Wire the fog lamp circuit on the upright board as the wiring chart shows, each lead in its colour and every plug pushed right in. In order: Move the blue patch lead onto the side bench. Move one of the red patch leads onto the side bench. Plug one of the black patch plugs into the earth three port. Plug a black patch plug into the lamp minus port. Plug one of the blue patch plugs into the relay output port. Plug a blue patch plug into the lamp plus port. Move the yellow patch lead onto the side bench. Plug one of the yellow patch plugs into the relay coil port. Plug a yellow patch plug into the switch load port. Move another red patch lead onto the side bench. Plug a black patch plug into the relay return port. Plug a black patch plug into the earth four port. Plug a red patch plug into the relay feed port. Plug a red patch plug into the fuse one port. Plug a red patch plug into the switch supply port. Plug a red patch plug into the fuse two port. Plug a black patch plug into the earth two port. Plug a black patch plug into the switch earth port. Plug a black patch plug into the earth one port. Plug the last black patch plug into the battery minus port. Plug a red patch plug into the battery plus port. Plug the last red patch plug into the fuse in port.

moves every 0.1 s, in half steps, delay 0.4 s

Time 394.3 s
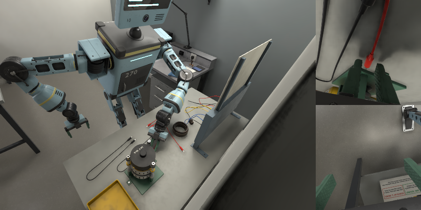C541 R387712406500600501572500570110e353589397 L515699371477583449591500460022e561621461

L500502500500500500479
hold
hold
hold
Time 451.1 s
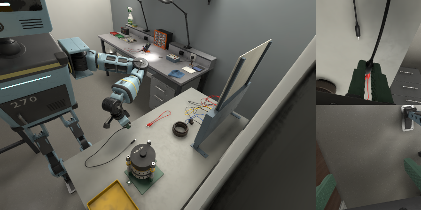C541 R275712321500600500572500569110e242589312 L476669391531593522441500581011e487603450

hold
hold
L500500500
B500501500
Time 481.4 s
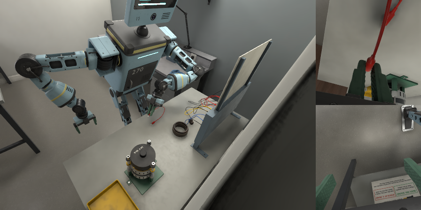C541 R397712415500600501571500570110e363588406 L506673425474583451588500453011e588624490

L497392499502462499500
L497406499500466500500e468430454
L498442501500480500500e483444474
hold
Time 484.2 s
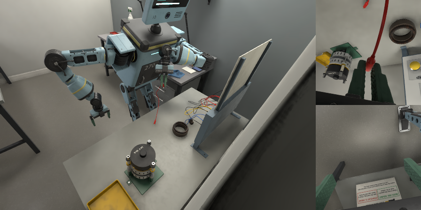C541 R416712434500600501571500570110e383589425 L526629443504583444600500507011e597601490

hold
L539504527509494501500e534474526
L579508553518486502500e565472556
L602510569522482503500e579480577
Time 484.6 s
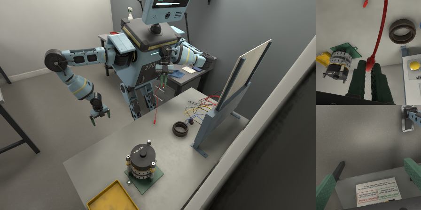C541 R416712434500600501571500570110e383589425 L526628443504583444600500507011e597601490

L607512574525482504500e580476593
L610512575525482506500e574482606
L610512575525480506500e566498613
L610514575525480506500
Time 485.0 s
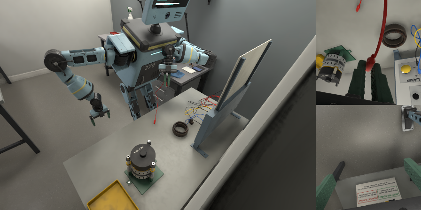C541 R416712434500600501571500570110e383588425 L534629449506586449599500512011e604598496

L612512574523482507500
L610512575518482504500
L607512574514482504500
L607512572507482502500
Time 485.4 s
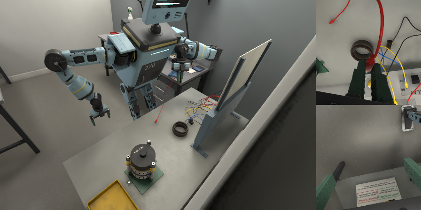C541 R416712434500600501571500570110e383589425 L558632464508594466597501525011e620595518

L608512571502480499500
L612512563494480496500
L618512549487480492500
L623512515480480486500
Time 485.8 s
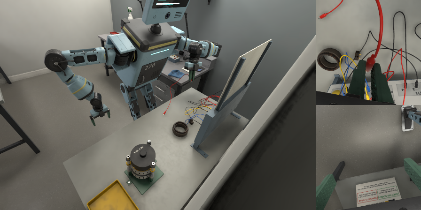C541 R416712434500600501571500570110e383589425 L581635481508598481592500538011e628598546

L625512481475478481500
L621512451475478481500
L616510431477480481500
L607510424479482482500e512516460
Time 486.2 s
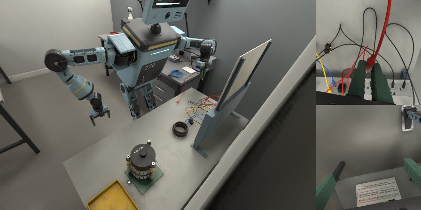C541 R416712434500600501571500570110e383589425 L606637494512597479586501552011e626598577

L595508426482486483500
L575504435487492487500
L552502449494496494500
L525500468
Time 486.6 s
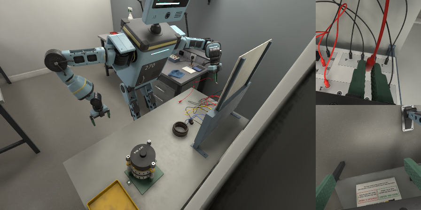C541 R416712434500600501571500570110e383589425 L632640486529589466577500564011e624601581

L506500485
hold
L497500499
hold
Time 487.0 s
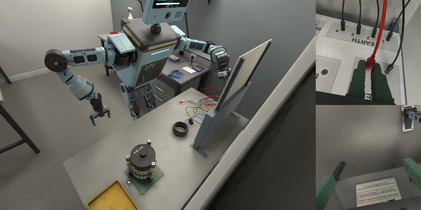C541 R416712434500600501571500570110e383589425 L649642473539583461572500570011e626604572

hold
hold
L497500499
hold
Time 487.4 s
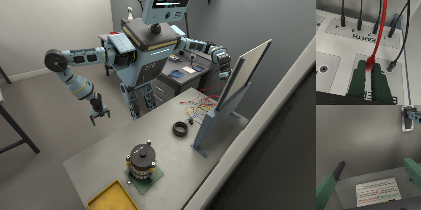C541 R416712434500600501571500570110e383589425 L650642471539583460572500570011e627604570

hold
hold
L467504513500504500500
L430510524500512500500
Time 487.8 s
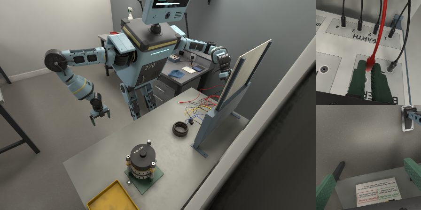C541 R416712434500600501571500570110e383589425 L650642471539583460572500570011e627604570

L408516508500522500500
L399524481500532500500e501508496
L395532464501536502500e503512478
L396532461501536502500e504516469
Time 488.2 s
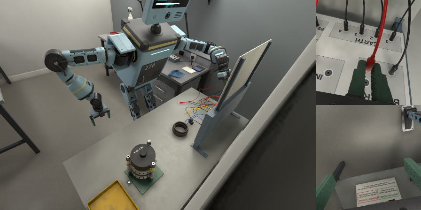C541 R416712434500600501571500570110e383589425 L644642473538583459573500568011e626604571

L397536463500536500500
L397540465500538500500
L399540464500536500500
L400544466500536500500
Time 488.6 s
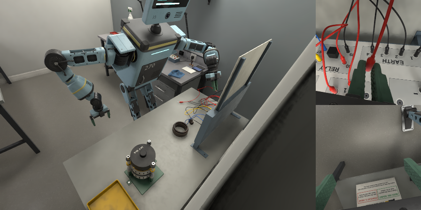C541 R416712434500600501571500570110e383589425 L623648469527583451587500549011e626606571

L402546466500534500500
L402546466500534500500
L402550468498534501500e487534443
L404552467498534501500e483532443
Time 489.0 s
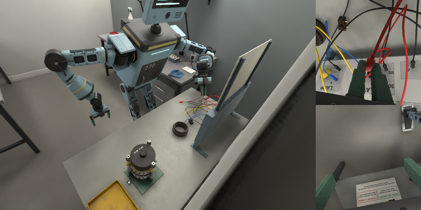C541 R416712434500600501571500570110e383588425 L601656461513583446597500524011e626613562

L407552468501534502500
L407554468500534500500
L407558468500532500500
L407556468500532500500
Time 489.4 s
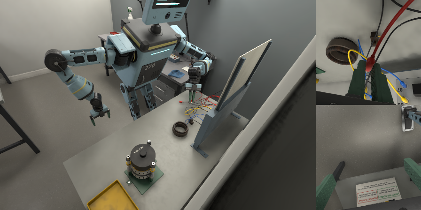C541 R416712434500600501571500570110e383589425 L579667454499583444600500498011e624621550

L409554468500532500500e466528436
L411554469500532500500e462524437
L416558471500530500500e459526442
L424560475500526500500e458526451
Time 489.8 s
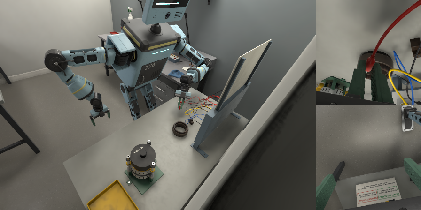C541 R416712434500600501571500570110e383589425 L559679446485583446596500473011e618629537

L447558482500518500500
L473548490498510501500
L490530497
hold
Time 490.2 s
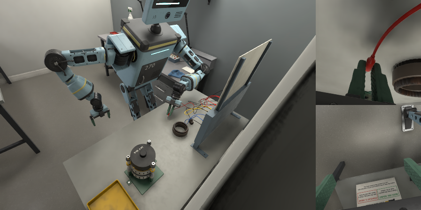C541 R416712434500600501571500570110e383588425 L540692440473583452587500451011e609636523

hold
hold
hold
hold
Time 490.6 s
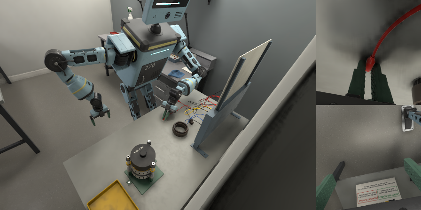C541 R416712434500600501571500570110e383589425 L534700438469583453584500445011e604640519

L503498501
hold
L500500500
hold
